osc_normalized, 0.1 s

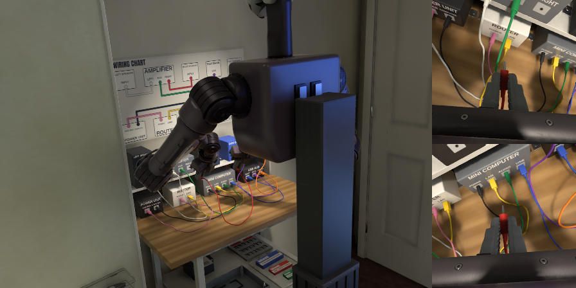R 505 -157 1021, 58 -1 -81, -28 -94 -18, 10. L 521 28 1028, 59 -4 -81, 19 -96 19, 10. Base. Camera -714 736 1565, 81 -52 -27, -56 -82 -7

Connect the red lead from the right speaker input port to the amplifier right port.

[0.069, 0.038, 0.045, 0.020, -0.006, 0.105, 0.99, 0.058, -0.052, 0.033, -0.017, 0.000, -0.086, 1.00, 0.000, 0.000, 0.000]
